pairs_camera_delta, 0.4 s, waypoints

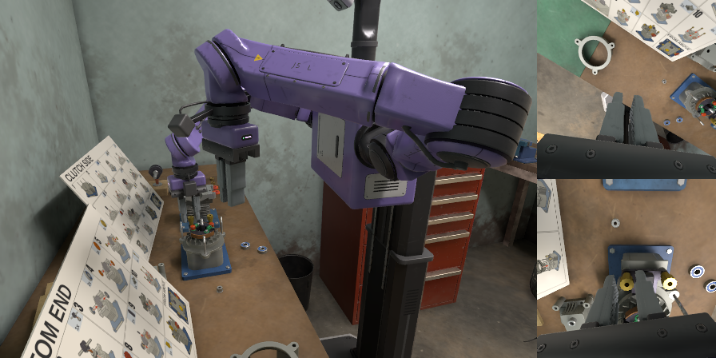R -223 105 951, 2 94 34, 90 -16 40, 26. L -61 28 559, 1 94 34, -63 -26 74, 13. Base. Camera 534, -1 -94 -34

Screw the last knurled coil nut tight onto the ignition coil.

R: position x=+0 y=+0 z=+0 rotation rx=-0.7 ry=-51.2 rz=-18.6 | L: position x=+0 y=+0 z=+0 | base forward=+0 left=+0 turn_left=+0.0
